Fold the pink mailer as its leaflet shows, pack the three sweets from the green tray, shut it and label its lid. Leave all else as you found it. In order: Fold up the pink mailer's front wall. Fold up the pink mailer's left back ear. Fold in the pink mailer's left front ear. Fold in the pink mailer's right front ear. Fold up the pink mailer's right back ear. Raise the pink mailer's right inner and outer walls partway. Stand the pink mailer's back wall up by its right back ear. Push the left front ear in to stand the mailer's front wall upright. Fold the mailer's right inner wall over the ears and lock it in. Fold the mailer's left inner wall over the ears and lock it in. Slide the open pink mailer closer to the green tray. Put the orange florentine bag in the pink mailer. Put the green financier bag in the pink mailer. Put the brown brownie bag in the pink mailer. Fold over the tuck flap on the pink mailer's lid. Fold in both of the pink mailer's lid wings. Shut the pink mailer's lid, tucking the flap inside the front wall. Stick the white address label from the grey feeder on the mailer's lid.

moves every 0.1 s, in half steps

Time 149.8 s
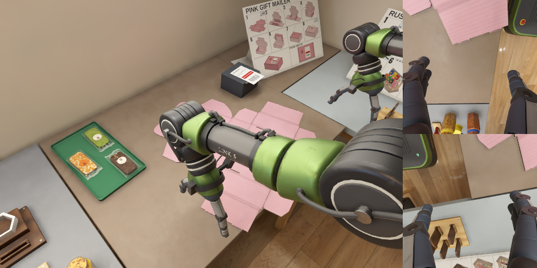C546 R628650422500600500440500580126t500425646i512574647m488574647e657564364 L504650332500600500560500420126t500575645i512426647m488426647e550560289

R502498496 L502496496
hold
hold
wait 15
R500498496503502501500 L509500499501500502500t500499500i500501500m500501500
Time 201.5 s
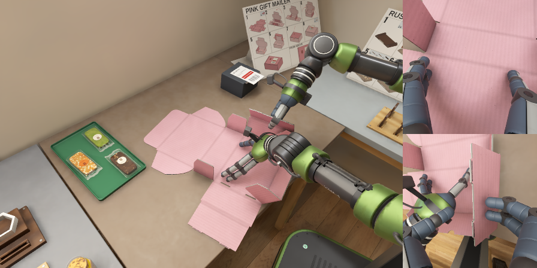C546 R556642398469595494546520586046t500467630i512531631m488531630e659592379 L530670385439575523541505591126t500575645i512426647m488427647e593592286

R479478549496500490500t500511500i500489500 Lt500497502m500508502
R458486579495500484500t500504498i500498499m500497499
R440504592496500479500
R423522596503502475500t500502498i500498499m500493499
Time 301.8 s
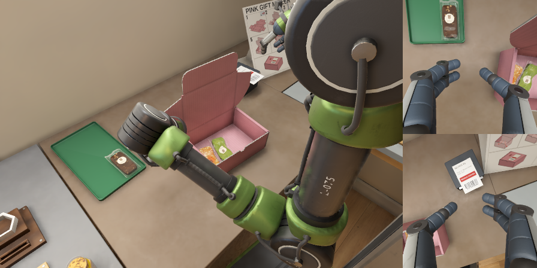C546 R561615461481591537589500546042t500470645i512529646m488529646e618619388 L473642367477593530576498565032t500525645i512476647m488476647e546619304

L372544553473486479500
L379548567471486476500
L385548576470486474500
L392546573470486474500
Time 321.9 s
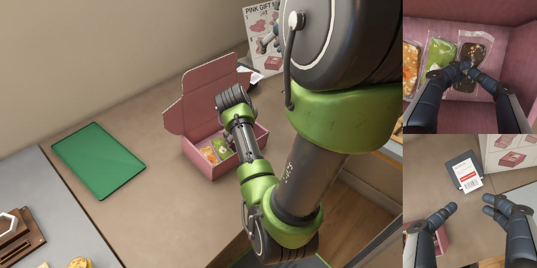C546 R561615461481591537589500546042t500470645i512529646m488529646e618618388 L531669406490599513580500561002t500506645i512492648m488481645e538620304

hold
hold
hold
hold
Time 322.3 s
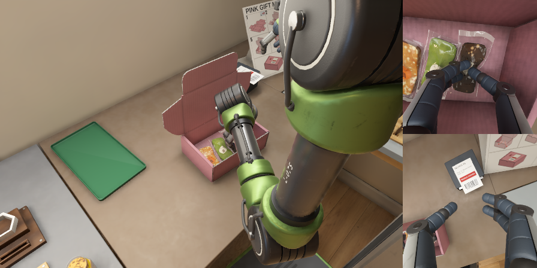C546 R561615461481591537589500546042t500470645i512529646m488529646e618619388 L531669406490599513580500561002t500506645i512492648m488481645e538620304

hold
hold
hold
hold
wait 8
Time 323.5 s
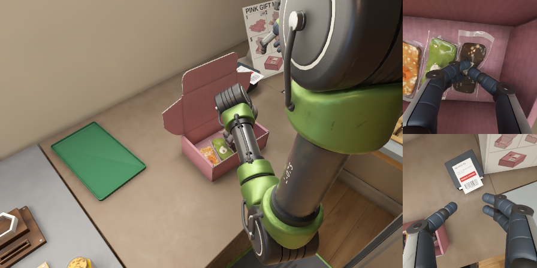C546 R561615461481591537589500546042t500470645i512529646m488529646e618618388 L531669406490599513580500561002t500506645i512492648m488482645e538620304

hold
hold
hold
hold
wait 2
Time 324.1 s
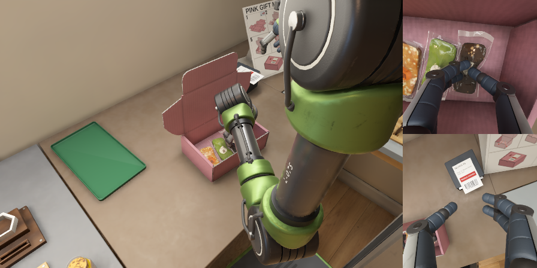C546 R561615461481591537589500546042t500470645i512529646m488529646e618619388 L531669406490599513580500561002t500506645i512492648m488481645e538620304

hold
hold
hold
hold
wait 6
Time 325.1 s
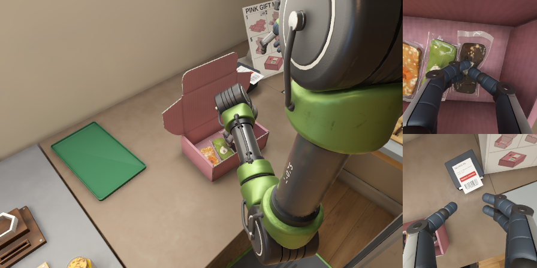C546 R561615461481591537589500546042t500470645i512529646m488529646e618619388 L531669406490599513580500561002t500506645i512492648m488482645e538620304

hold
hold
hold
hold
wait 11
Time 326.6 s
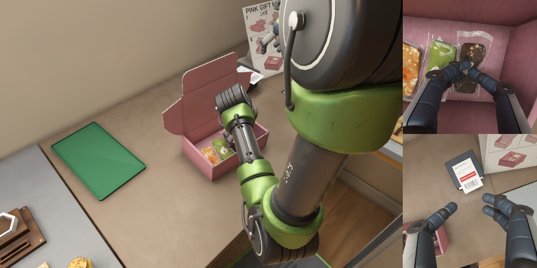C546 R561615461481591537589500546042t500470645i512529646m488529646e618619388 L531669406490599513580500561002t500506645i512492648m488482645e538620304

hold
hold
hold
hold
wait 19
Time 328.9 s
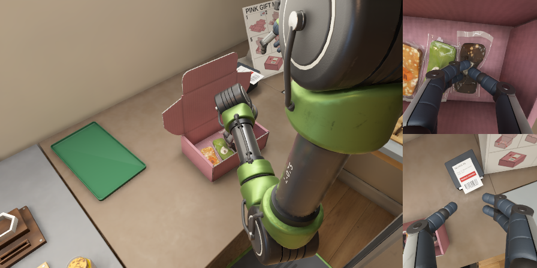C546 R561615461481591537589500546042t500470645i512529646m488529646e618619388 L531669406490599513580500561001t500506645i512492648m488482645e538620304

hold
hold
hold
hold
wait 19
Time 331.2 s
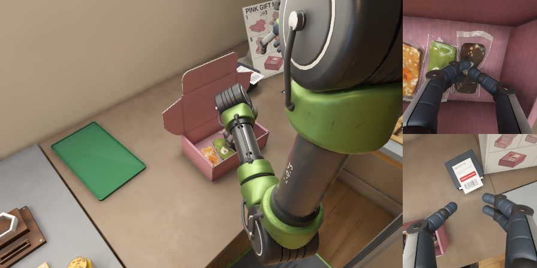C546 R561615461481591537589500546042t500470645i512529646m488529646e618619388 L531669406490599513579500561001t500506645i512492648m488482645e538620304

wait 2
R498502501510488496500 L499496498t500499499i500505497
R497508502518478491500 L498494497t500507501i500497499m500497501
R495512503525468487500 L495492496t500516501i500487499m500494501
R496512505528466485500 L494492494t500519501i500482499m500494501
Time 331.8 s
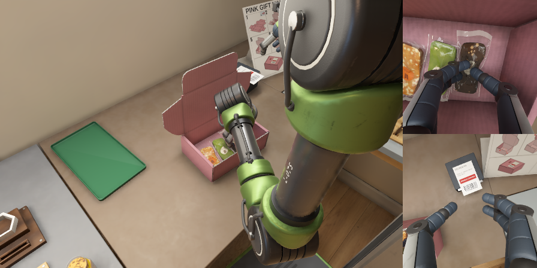C546 R561616461480589542584493554042t500470645i512529646m488529646e618619387 L531668406490599513580500561010t500512645i512490647m488480646e538620303

R496512505530464483500 L494492494m500495501
R496512505531464485500 L496492493
R496514505529464486500 L496488493
R498514504529464486500 L496480493
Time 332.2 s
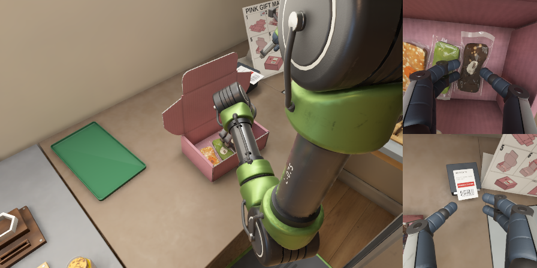C546 R560618463479583551572478566042t500470645i512529646m488529646e619619385 L530667405490599513580500561033t500526646i512476646m488476647e538620303

R498514504528464485500 L495456492
R499514506528464485500 L498426489503500501500
R499516506528462485500 L500396486507498503500
R499518506528462485500 L499378477510496505500
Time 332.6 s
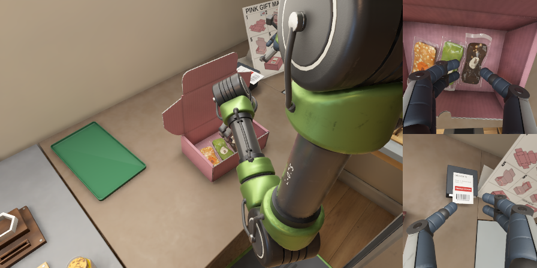C546 R559621464473575560553460574042t500470645i512529646m488529646e620619382 L529658404490599514579499561034t500526646i512475646m488475647e538619303

R499520506527464483500 L482380457512486500500
R499522506527464483500 L459390439512478493500
R499524506526464481500 L431410425508474483500
R500526507526464481500 L412428421506476480500
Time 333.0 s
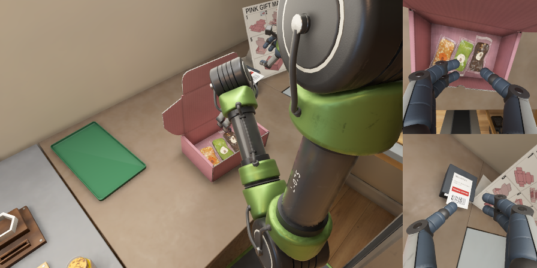C546 R559624466467569565533444576042t500470645i512529646m488529646e622620379 L524639396491598520573493568034t500526646i512475646m488475647e540619297

R500530507525464479500 L392454431499490484500
R498532508524464478500 L378480442495508492500
R496534509523462476500 L368502456491524501500
R496534512521462477500 L370514464490530506500
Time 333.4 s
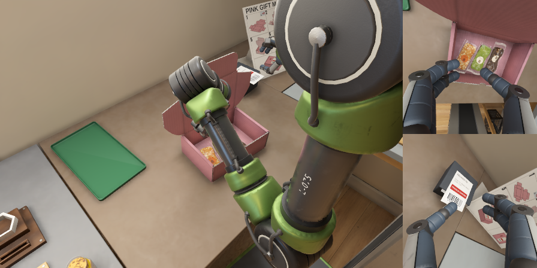C546 R559628467462564567513433573042t500470645i512529646m488529646e623620377 L509634387498598519571488570034t500526646i512475646m488475647e541619302

R496536512520462475500 L404512476493524507500
R495536510520464475500 L445506485
R493534511520464475500 L481502493497506502500
R493534511519464474500
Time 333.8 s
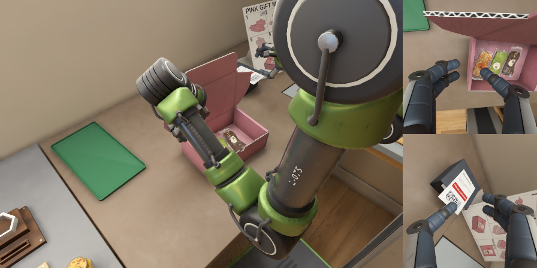C546 R557634469456562565489424565042t500470645i512529646m488529646e623620377 L494636383497599516579492561034t500526646i512475646m488475647e537620308

R492534514519464474500
R492534514519466474500
R495524510514476481500
R498514504
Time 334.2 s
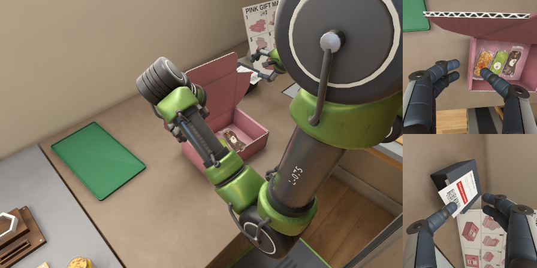C546 R556641472452562562464421550042t500470645i512529646m488529646e622620378 L494636383497599515579493560034t500526646i512475646m488475647e536620309

hold
hold
hold
hold
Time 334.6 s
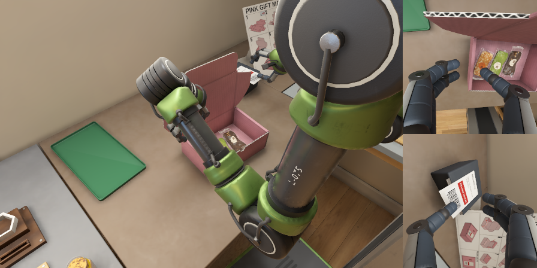C546 R556641472452562562462421549042t500470645i512529646m488529646e622620378 L494636383497599515579493560034t500526646i512475646m488475647e536620309

R502496499 L500496500
R502486499e498488501 L500486500e498488501
R502472499e498474501 L502472499e498474501
R502456499e498458501 L501456497e500458500
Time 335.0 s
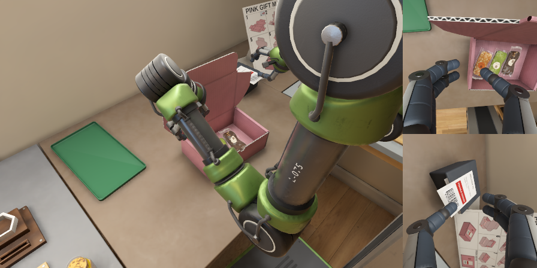C546 R556640472452562562462421549042t500470645i512529646m488529646e622618378 L494634383497599515579493560034t500526646i512475646m488475647e536618309

R501442497e498448504 L501442497e498450501
R501432497e498444504 L501432497e496444505
R501434497e498442504 L502434499e498442504
R502436499e498442504 L502436499e497442502
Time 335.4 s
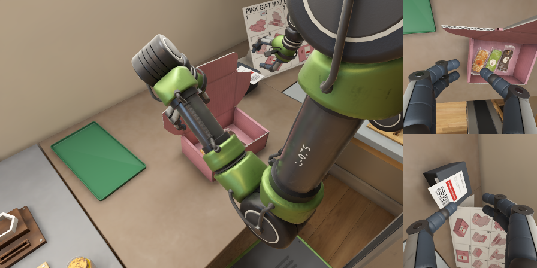C546 R556629472452562562462421549042t500470645i512529646m488529646e622610379 L494623383497599515579493560034t500526646i512475646m488475647e536610309

R502440499e499442503 L502440499e498442501
R502440499e498442501 L502442499e498442501
R502442499e498442501 L501444497e500442500
R502444499e500442500 L501444497e500442500
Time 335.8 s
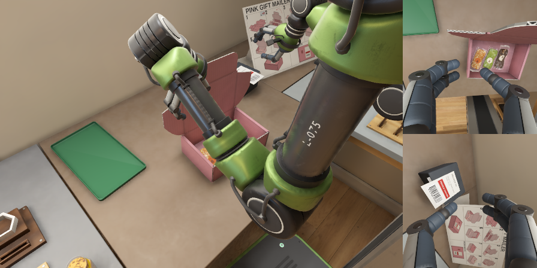C546 R556619472452562562462421549042t500470645i512529646m488529646e622600379 L494614383497599515579493560034t500526646i512475646m488475647e536600309

R501442497e498442501 L501442497e500442500
R501442497e500442500 L502442499e500442500
R501442497e498442501 L502442499e500442500
R502442499e498442501 L502442499e498442501
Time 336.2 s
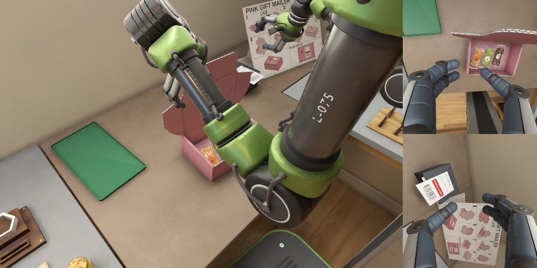C546 R556610472452562562462421549042t500470645i512529646m488529646e622591379 L494604383497599515579493560034t500526646i512475646m488475647e536591309

R502446499e500444500 L501446497e500444500
R502454499e502444499 L501454497e502444496
R502470499e502458499 L501470497e504458495
hold
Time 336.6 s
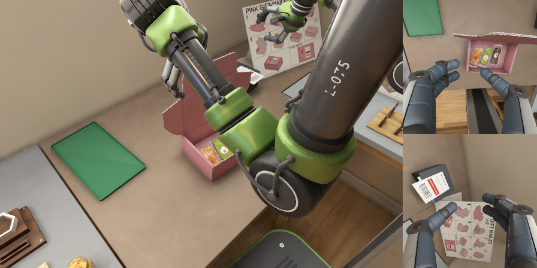C546 R556603472452562562462421549042t500470645i512529646m488529646e622582378 L494598383497599515579493560034t500526646i512475646m488475647e536582309

hold
hold
R501496497
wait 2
B499500500
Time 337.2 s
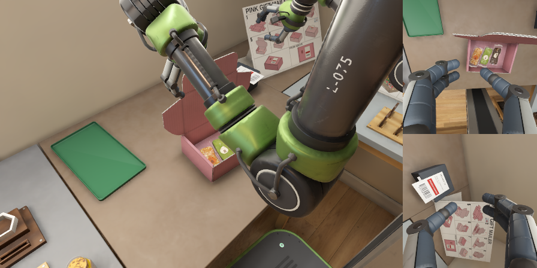C546 R556603472452562562462421549042t500470645i512529646m488529646e622581378 L494598383497599515579493560034t500526646i512475646m488475647e536581309

B490502500
B475505499
B460508499
B454509499
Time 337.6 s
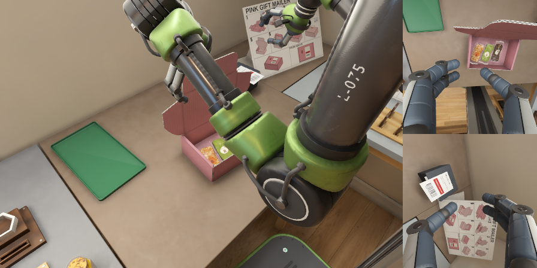C546 R559604466452562562462422549042t500470645i512529646m488529646e627581370 L497598377497599514580493560034t500526646i512475646m488475647e540581300

B456508499
B468506499
L495502510
hold
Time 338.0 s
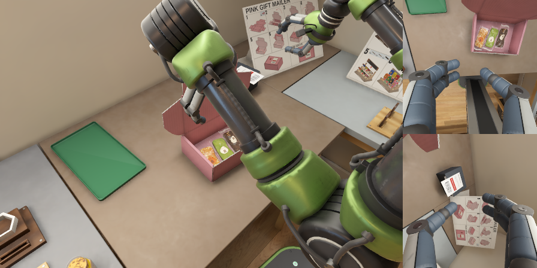C546 R568601449452561563463420548042t500470645i512529646m488529646e633581358 L506596360496599516580493560034t500526646i512475646m488475647e546581288

hold
hold
hold
hold
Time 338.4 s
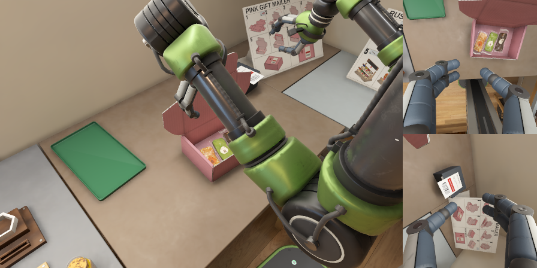C546 R565604455453562562462422550042t500470645i512529646m488529646e632581359 L503598366497599514580493560034t500526646i512475646m488475647e546581290

hold
hold
hold
hold
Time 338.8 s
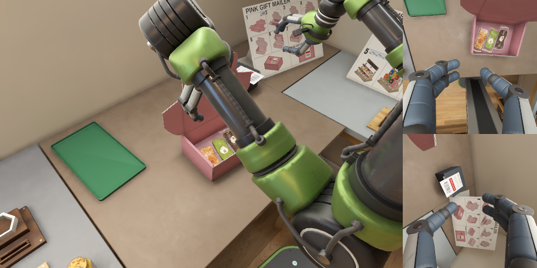C546 R566603452452561563463421549042t500470645i512529646m488529646e632581358 L505597363497599516580493560034t500526646i512475646m488475647e546581289

hold
hold
hold
R467498471499500498500 L500540500t500504500i500496500m500496500
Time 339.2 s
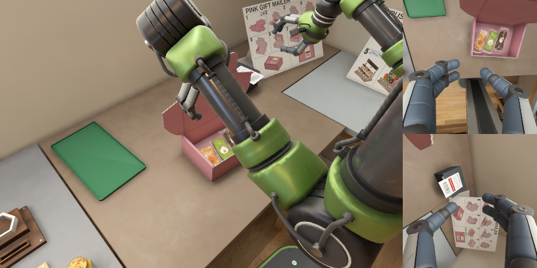C546 R566603453452562563462421549042t500470645i512529646m488529646e632581358 L504597364497599515580493560034t500526646i512475646m488475647e546581289

R429502448496500498500 L492584510
R393508433495500496500 L486624519
R382508426493500497500 L481636522
R380508427492500495500 L481638522
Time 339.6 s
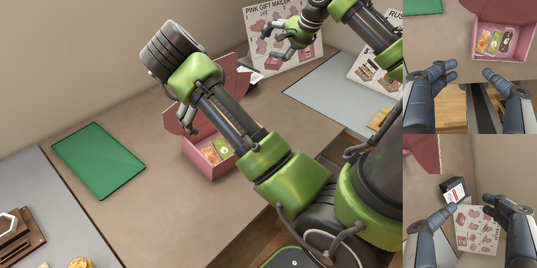C546 R553604444454564561461423551042t500470645i512529646m488529646e629581361 L502613366497599515580493560042t500530646i512471646m488471647e547581288

R389506426 L482638521
R422502445496498498500 L486636519
R458500467 L487634520
L489622516
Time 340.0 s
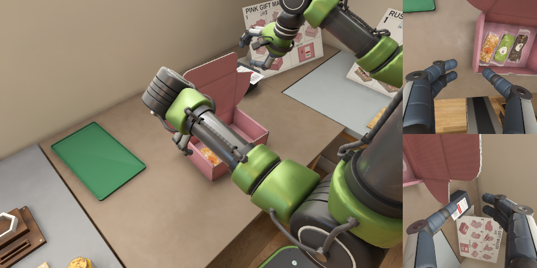C546 R538605435455566560460425553042t500470645i512529646m488529646e624580363 L499633370498599515580493560042t500530646i512471646m488471647e546581289

L492606514
L495582508
L498558504
L500534500
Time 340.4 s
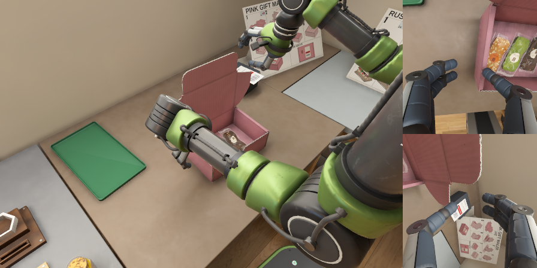C546 R537605434455566559460425553042t500470645i512529646m488529646e623580363 L498650372497599515580493560042t500530646i512471646m488471647e544581292

hold
hold
hold
hold
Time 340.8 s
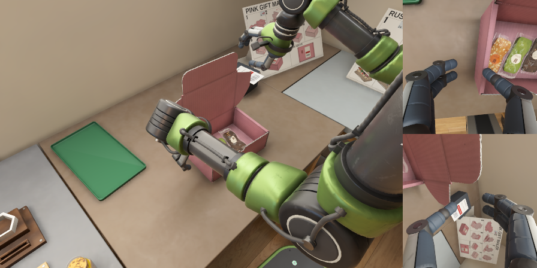C546 R538605434454566559460425553042t500470645i512529646m488529646e623580363 L498652372497599516580493560042t500530645i512471646m488471647e543581292

hold
hold
R468500475t500503500i500496500m500497500
R435502454t500504500i500495500m500496500
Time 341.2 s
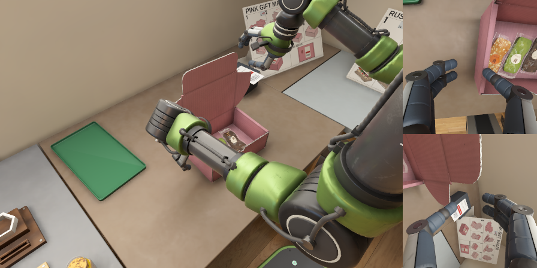C546 R537605434454566559460425553042t500470645i512529646m488529646e623580363 L498652372498599516580492560042t500530645i512471646m488471647e543581292

R414502439
R417500439t500504500i500495500m500496500
R440500450t500504500i500495500m500496500
R465500463m500496500 Lt500499501
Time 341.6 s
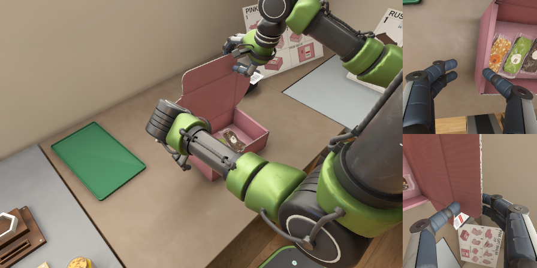C546 R525606425455566560459425553032t500475645i512523646m488525646e617579364 L498652372498599516580492560042t500530645i512471646m488471647e543581292

R488500474504500502500t500504500i500495500m500496500
R506502480510500508500t500504500i500496500m500496500
R517508478520500516500i500495500m500496500
R521510473529500524500t500504500i500495500m500496500
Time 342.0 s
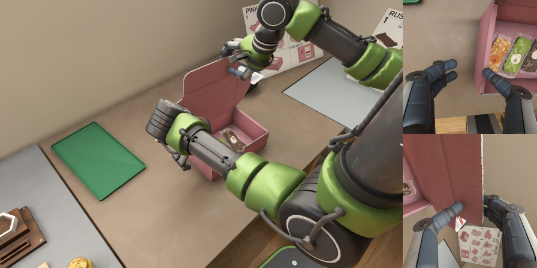C546 R523606421453562562462422549022t500480645i512518647m488519646e619580362 L498652372498599516580492560042t500530646i512471646m488471647e543581292

R524516471537500529500i500495500m500496500
R523518469541500531500t500504501i500499500m500496501
R522524472544500532500t500504501i500501500m500496501 Lt500499500
R520526475544500532500t500499500m500499500
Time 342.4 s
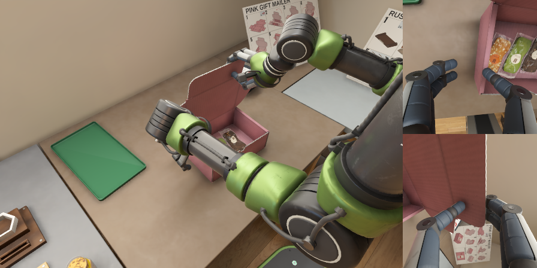C546 R526608417445539574476408531016t500484646i512516647m488517647e634581356 L498652372498599516580492560042t500530646i512471646m488471647e543581292

R518532479544498532500t500501499i500494498m500497498
R516536480542498533500t500503498i500490497m500493497
R514540484542498533500t500506498i500487496m500489496
R510542486540500529500
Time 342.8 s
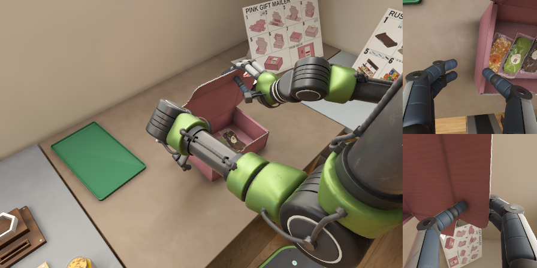C546 R528611414440514579492401511016t500485644i512518647m488519647e645581353 L498652372497599516580492560042t500530646i512471646m488471647e543581292

R505534492530498521500t500503499
Rm500494499
Ri500495499m500497499
hold
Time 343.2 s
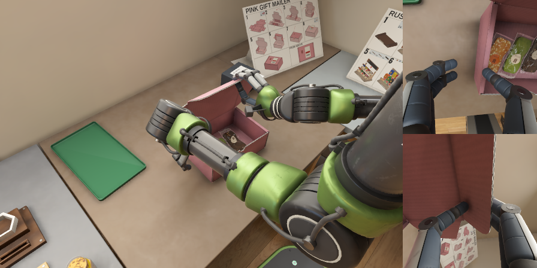C546 R529615412439495579503400496005t500489643i512511645m488512645e646581353 L498652372497599516580492560042t500530645i512471646m488471647e543581292

hold
R501504502500502500500t500501500i500494498m500496499
hold
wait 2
R497506507503500501500i500497499m500498499
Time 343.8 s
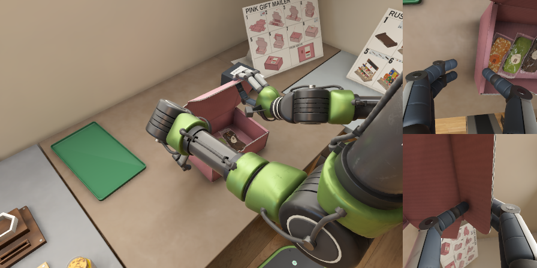C546 R529615412439494579504400496004t500490643i512511645m488511645e646581353 L498652372498599516580492560042t500530645i512471646m488471647e543581292

R494510509i500500501m500501500
R493512511t500498500i500502500m500502500
R495512508t500496500i500502500m500503500
R499512506t500496500i500502499
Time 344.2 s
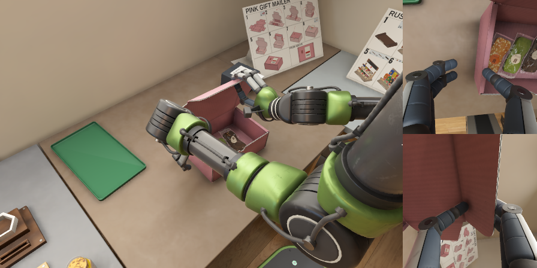C546 R528616413439493579504400495009t500488643i512514646m488514645e645581353 L498652372497599516580492560042t500530645i512471646m488471647e543581292

R499514503m500501500
R503524498
R506536494i500498499
R507544493
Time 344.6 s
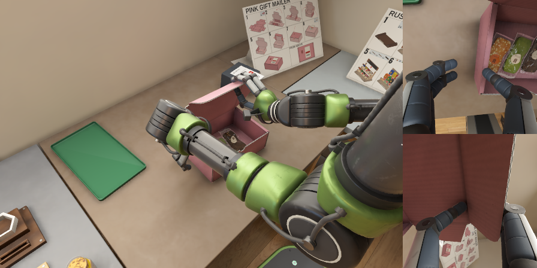C546 R528619413439493579504400495014t500486643i512517645m488517645e645581354 L498652372498599516580492560042t500530645i512471646m488471647e543581292

R507548496m500498499
R504552500500502500500i500494499
R500552504i500489498m500490497
R498552508i500484496m500485496
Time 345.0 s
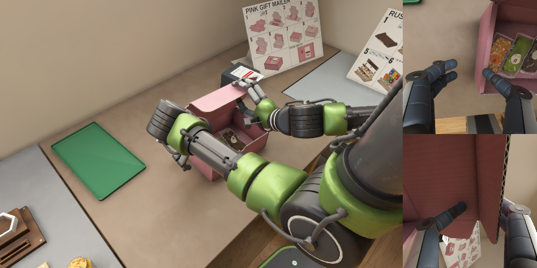C546 R529625412439492579505400494025t500486643i512528648m488528647e643581354 L498652372497599516580492560042t500530646i512471646m488471647e543581292

R494548513i500480495m500481495
R494542516i500478494m500479494
R491534515i500479493m500481494
R493520511i500486495m500488496
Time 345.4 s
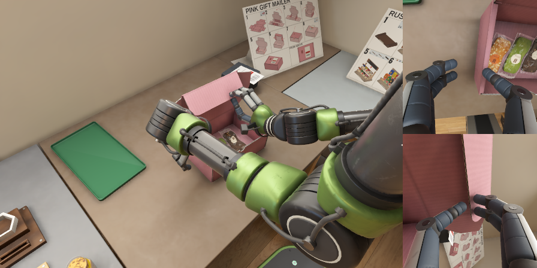C546 R528631414439492579505400494009t500486643i512512644m488511643e639581355 L498652372498599516580492560042t500530645i512471646m488471647e543581292

hold
Ri500495498m500498499
Ri500498499m500501501
Ri500499500m500505502
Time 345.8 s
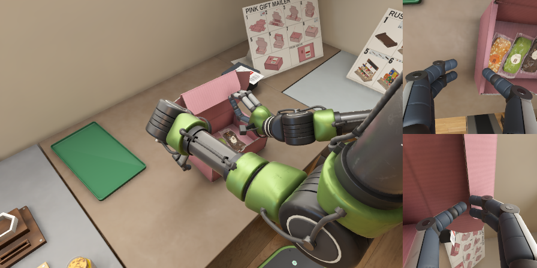C546 R528633414439493579505400494003t500486643i512507642m488506641e638581355 L498652372498599516580492560042t500530645i512471646m488471647e543581292

Ri500501501m500508503
Ri500503501m500508503
Ri500503501
Ri500503501
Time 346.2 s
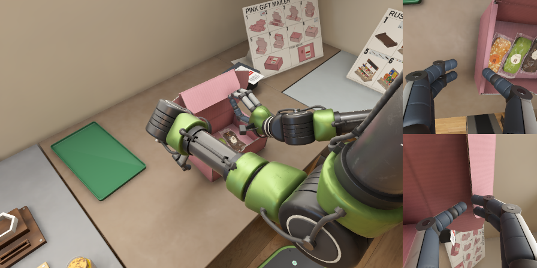C546 R527633414439493579504400494009t500486643i512511644m488514645e638581355 L498652372498599516580492560042t500530645i512471646m488471647e543581292

Ri500503501
hold
hold
Ri500501500
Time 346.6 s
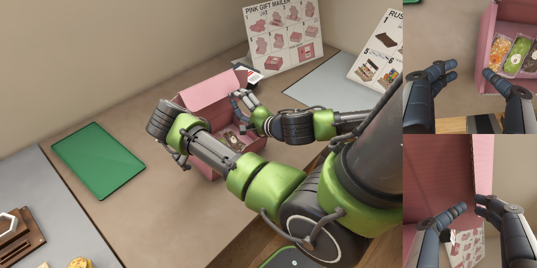C546 R528633414440493579504400494012t500486643i512515645m488515645e638581355 L498652372498599516580492560042t500530645i512471646m488471647e543581292

hold
hold
Ri500499500
R508486495t500492501i500508501m500508500
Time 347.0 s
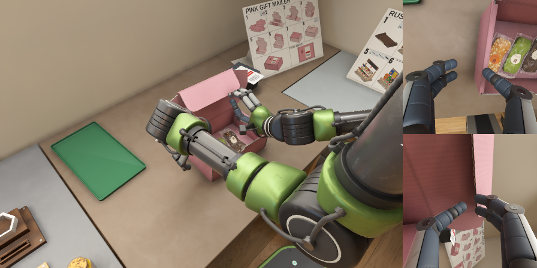C546 R528633414440493579504400494013t500486643i512516645m488515645e638581355 L498652372498599516580492560042t500530645i512471646m488471647e543581292

R523450481497498499500t500486502i500515501m500515501
R544430477488496500500t500487502i500517501
R564438493474492500500t500491502i500514501m500508501
R577464517462488500500 L500494496499502503500
